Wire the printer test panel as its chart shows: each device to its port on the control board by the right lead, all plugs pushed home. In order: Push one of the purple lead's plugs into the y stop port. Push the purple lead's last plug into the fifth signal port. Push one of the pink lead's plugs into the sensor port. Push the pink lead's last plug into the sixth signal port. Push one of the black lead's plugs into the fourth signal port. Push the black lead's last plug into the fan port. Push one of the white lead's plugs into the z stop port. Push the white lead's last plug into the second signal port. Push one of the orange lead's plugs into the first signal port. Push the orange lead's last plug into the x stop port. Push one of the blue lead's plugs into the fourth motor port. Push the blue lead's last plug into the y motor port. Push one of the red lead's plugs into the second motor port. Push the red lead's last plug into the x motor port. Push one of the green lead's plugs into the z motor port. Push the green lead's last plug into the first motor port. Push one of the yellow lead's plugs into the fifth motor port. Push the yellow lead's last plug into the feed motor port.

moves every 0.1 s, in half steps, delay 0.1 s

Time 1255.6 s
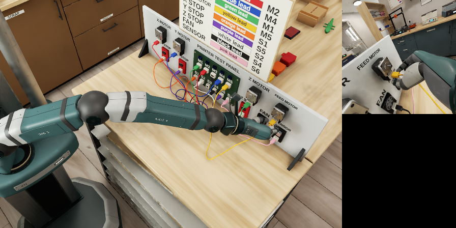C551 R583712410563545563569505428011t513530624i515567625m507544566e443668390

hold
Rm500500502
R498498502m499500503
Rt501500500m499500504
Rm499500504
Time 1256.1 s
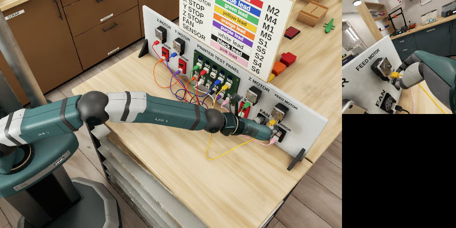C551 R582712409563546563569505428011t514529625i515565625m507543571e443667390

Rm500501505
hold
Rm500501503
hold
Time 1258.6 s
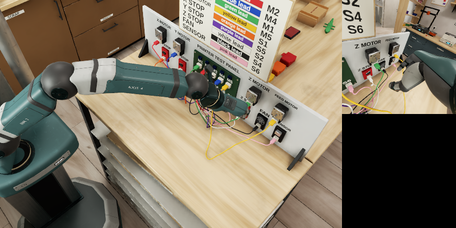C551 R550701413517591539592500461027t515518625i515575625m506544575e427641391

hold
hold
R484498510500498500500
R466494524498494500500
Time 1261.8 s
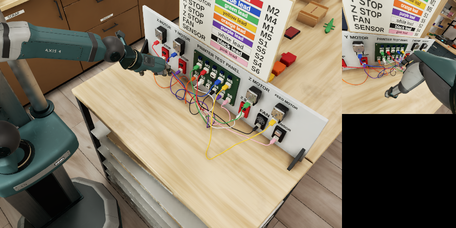C551 R483691449502592539600499497058t515497625i515596625m506544575e377614390

R463466432504514499500
R466468436504514499500
R473476451502512502500
R482484465500508502500
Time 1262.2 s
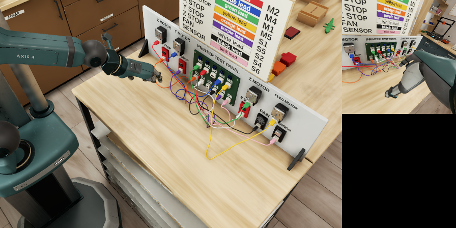C551 R475683434507591542599499485058t515497625i515596625m506544575e362613384

R492492481
hold
hold
hold
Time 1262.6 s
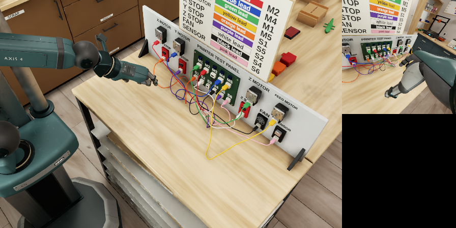C551 R472681429508591542598500481058t515497625i515596625m506544575e358613382

hold
hold
hold
hold
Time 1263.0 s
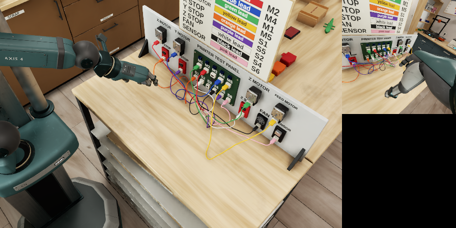C551 R472681429508591542598500482058t515497625i515596625m506544575e358613382

hold
hold
hold
hold
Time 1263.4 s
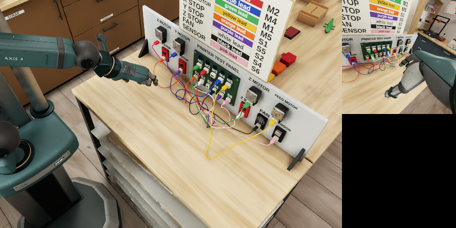C551 R472681429508591542598500482058t515497625i515596625m506544575e358613382

done
